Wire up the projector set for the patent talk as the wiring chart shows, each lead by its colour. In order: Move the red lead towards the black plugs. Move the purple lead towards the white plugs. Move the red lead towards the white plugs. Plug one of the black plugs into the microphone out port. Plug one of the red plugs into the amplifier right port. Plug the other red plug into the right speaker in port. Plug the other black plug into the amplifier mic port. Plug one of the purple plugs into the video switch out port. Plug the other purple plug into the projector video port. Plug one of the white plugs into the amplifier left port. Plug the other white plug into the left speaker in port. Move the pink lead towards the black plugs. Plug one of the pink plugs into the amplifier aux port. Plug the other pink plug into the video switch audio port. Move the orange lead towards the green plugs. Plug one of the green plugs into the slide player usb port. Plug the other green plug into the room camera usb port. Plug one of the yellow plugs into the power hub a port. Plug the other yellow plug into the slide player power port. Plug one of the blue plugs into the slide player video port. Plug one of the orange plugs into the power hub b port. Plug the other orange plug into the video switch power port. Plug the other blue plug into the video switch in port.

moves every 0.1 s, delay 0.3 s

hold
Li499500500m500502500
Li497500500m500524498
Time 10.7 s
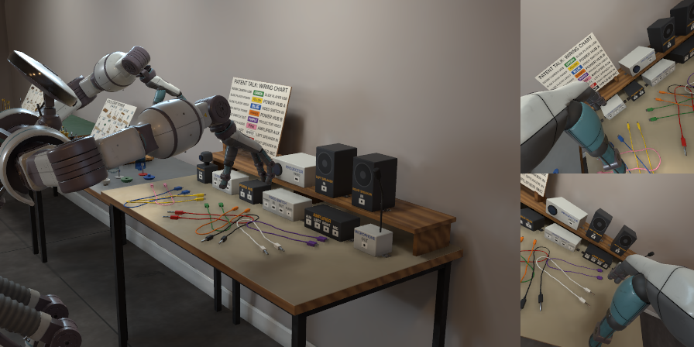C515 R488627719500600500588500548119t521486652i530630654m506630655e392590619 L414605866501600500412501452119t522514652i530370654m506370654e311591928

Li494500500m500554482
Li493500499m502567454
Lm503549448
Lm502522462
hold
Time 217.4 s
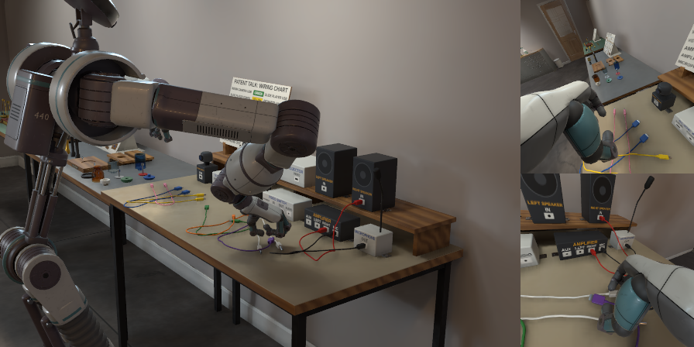C515 R507682745506593537599501483017t524532634i525585635m509554593e521574644 L406630875521597515558500419020t524470634i525413635m508446593e300551849

R504512510
R503514507500502499500
R502511504
R500508502
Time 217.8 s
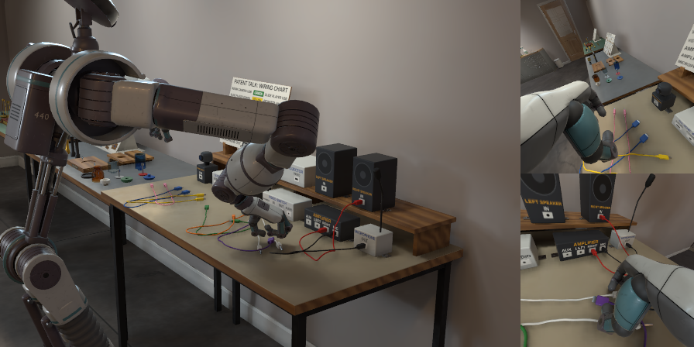C515 R509685748507593537598501479017t524532634i525585635m509554593e521576649 L406630875521597515558500419020t524470634i525413635m508446593e300551849

R500504500
hold
R500500500
hold
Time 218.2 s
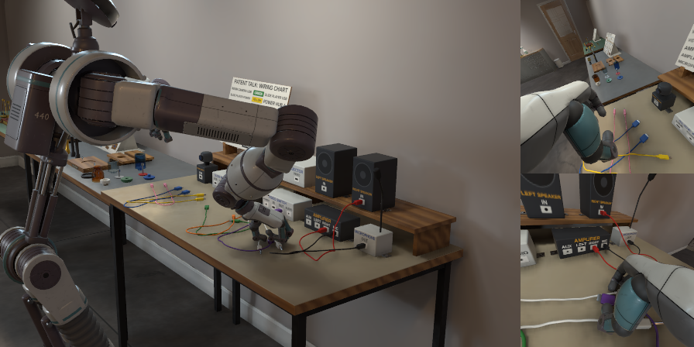C515 R510689750508593537598500478017t524532634i525585635m509554593e521578651 L406630875521597515558500419020t524470634i525413635m508446593e300551849

hold
Rt500503500i500496500
Rt500504500i500495500
Rt500504500i501495500
Rt500503500i501495500
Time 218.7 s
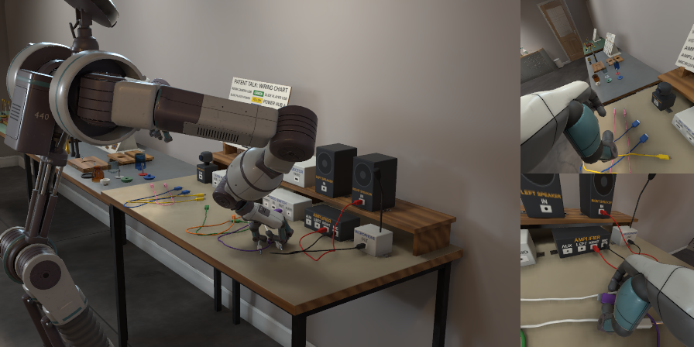C515 R510689750508593537598500478017t524532634i525584635m509554593e521578651 L406630875521597515558500419020t524470634i525413635m508446593e300551849

Ri501495500
Rt500502500i500495500
Rt500502500i500495500
Rt500501499i500497499
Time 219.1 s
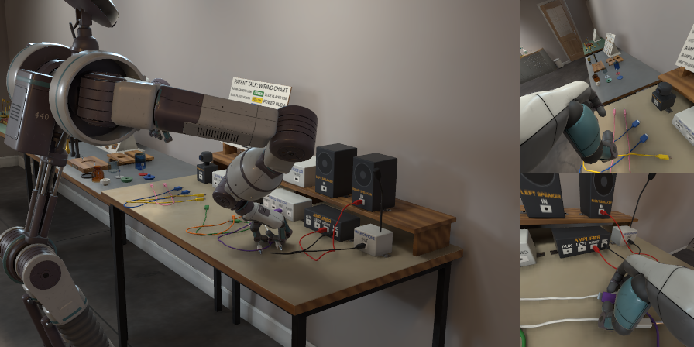C515 R510689750508593537598500478009t524536634i527577636m509554593e521578651 L406630875521597515558500419020t524470634i525413635m508446593e300551849

Rt500503498i501495498m500500497
Rt500504498m500500496
hold
Rm500500497
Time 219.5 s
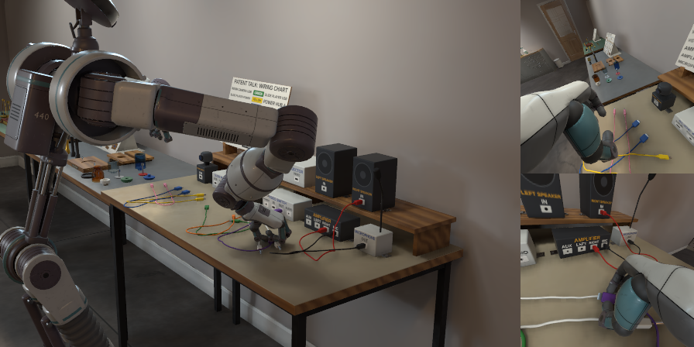C515 R510689750508593537598500478008t524536634i526575636m509554592e521578651 L406630875521597515558500419020t524470634i525413635m508446593e300551849

Ri501496498
hold
hold
R500501500
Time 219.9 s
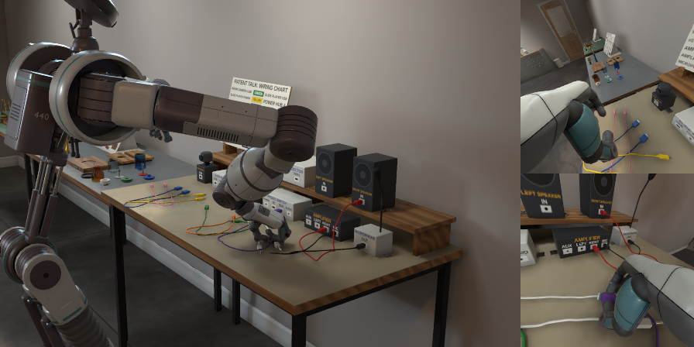C515 R510689750508593537598500478007t524537633i527575636m509555588e521578651 L406630875521597515558500419020t524470634i525413635m508446593e300551849

hold
hold
R500498500
R500494500
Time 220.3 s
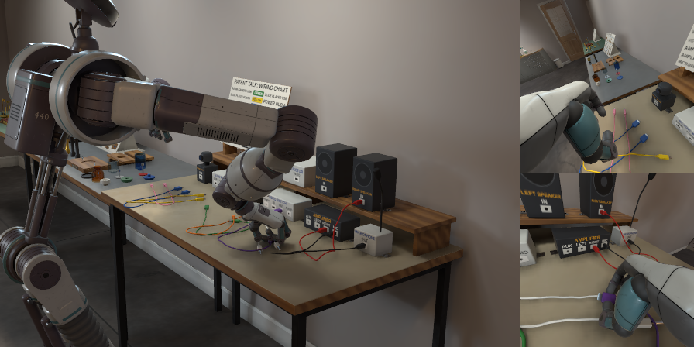C515 R510689750508593537598500478007t524537633i527574635m509555588e521578651 L406630875521597515558500419020t524470634i525413635m508446593e300551849

R501487502500501500500
R503479505500503500500t500505498i500495498m500500499
R506478514500508500500m500500498
R511484524500513500500t501506498i501494498m500500496
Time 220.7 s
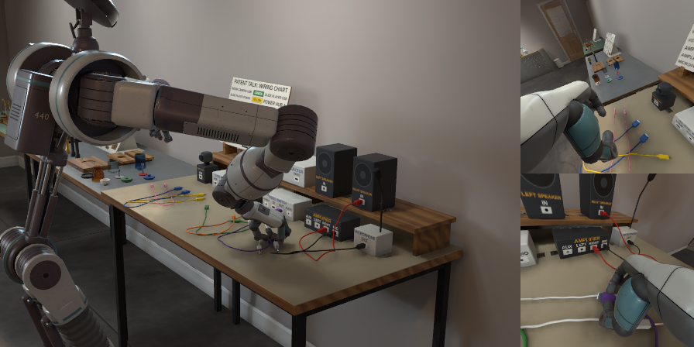C515 R510686750508593537598500478007t524537633i527574635m509555588e521577650 L406630875521597515558500419020t524470634i525413635m508446593e300551849

R514493534500517500500m500500496e497505541
R516498538500519500500t501507497i501493497m500500496e494509547
R516500538500520500500t501509497i501493497m500500496
R515503536500520500500i502492497m500501497
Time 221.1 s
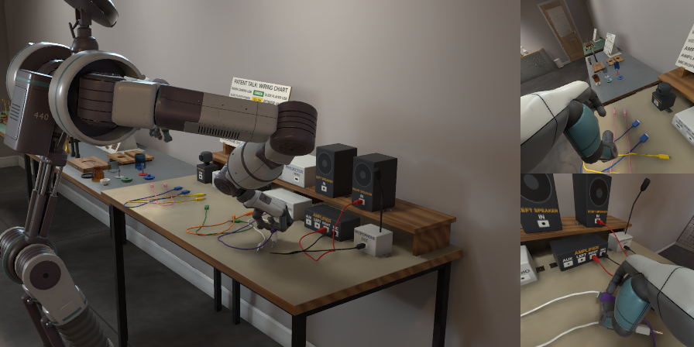C515 R514680758514593535593500463006t524537634i527573635m509555584e521576659 L406630875521597515558500419020t524470634i525413635m508446593e300551849

R513509530500517500500t501510496i502492496
R508519520500511500500t501511496i502491496
R505522509500506499500t501511495i501490495
R501518503t501512495i501489495
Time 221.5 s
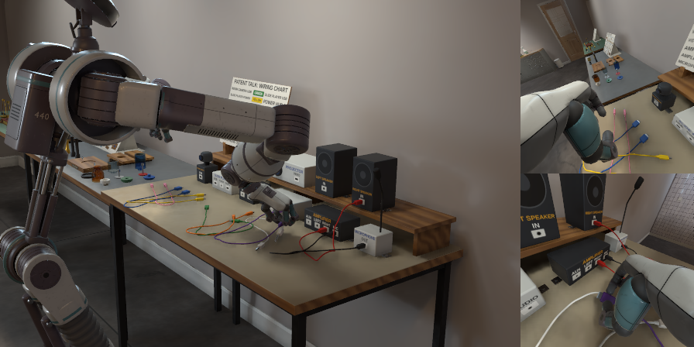C515 R520681772522593531580501440006t524538634i528573636m509555580e517582677 L406630875521597515558500419020t524470634i525413635m508446593e300551849

R501510500t501511495i501490495
Rt501510496i502491496m500500499
Rt501511495i502490495
Rt500512495i502489495
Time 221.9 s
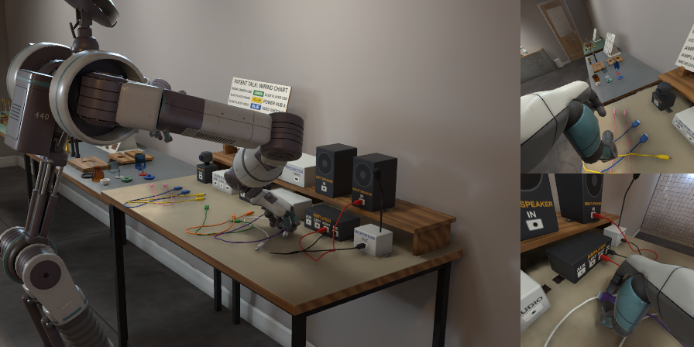C515 R522687775524593529576500435006t524538634i527573636m509556580e515587681 L406630875521597515558500419020t524470634i525413635m508446593e300551849

Rt500513495
hold
hold
hold
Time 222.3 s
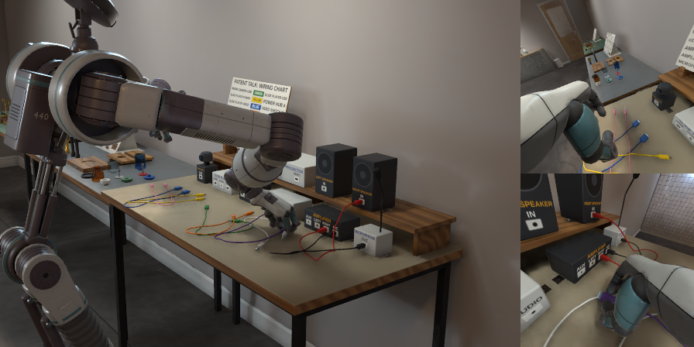C515 R522687775524593529576501436006t525538634i527573635m509556579e515587681 L406630875521597515558500419020t524470634i525413635m508446593e300551849

R500501500500500500500
hold
hold
R500501500
hold
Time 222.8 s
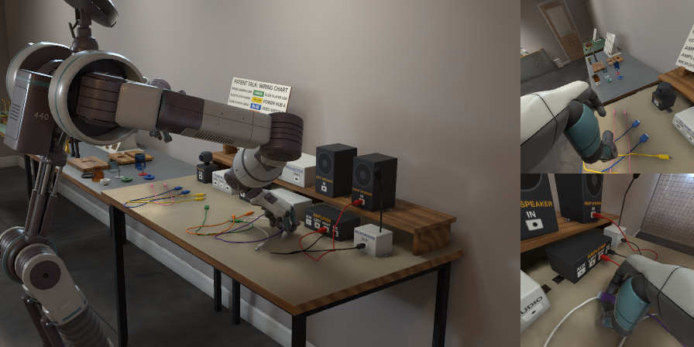C515 R522687775524593529576501435006t525538634i527573636m509556579e515587681 L406630875521597515558500419020t524470634i525413635m508446593e300551849

R500500500
hold
hold
hold
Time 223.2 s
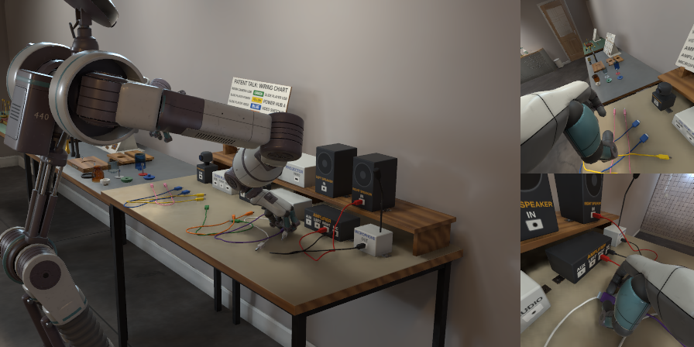C515 R522687775524593529576501435006t524538634i527573636m509556579e515587681 L406630875521597515558500419020t524470634i525413635m508446593e300551849

R500501500
R500503500t500508496i501494497m500500503
R500505500t500499500i500504499m500500507
Rt500494500i499511499m500499512
R500505500t500492501i499512500m500498510
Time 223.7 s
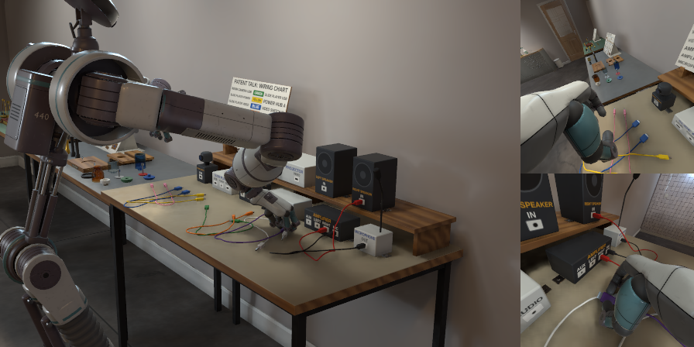C515 R522687775524593529576501436006t524538634i527573636m509556579e515587681 L406630875521597515558500419020t524470634i525413635m508446593e300551849

Rt500492501i499510500m500500507
Rt500497499i499503500m500500503
hold
Rt500501499i500499500
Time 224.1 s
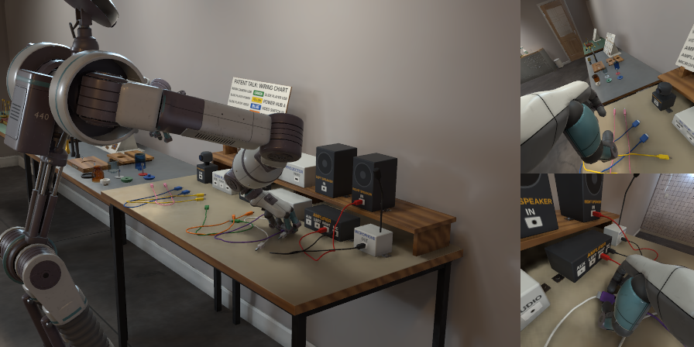C515 R522689775524593529576501436016t524532635i526584635m509554591e515587681 L406630875521597515558500419020t524470634i525413635m508446593e300551849

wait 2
R500500500
hold
R499498499
R498497498
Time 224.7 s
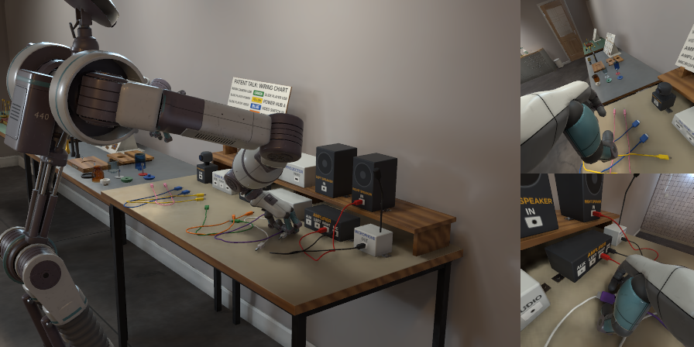C515 R522689775524593529576501436018t524531634i525585635m509554593e515587681 L406630875521597515558500419020t524470634i525413635m508446593e300551849

R498494497
R498493497
R498493497
R498495498
hold
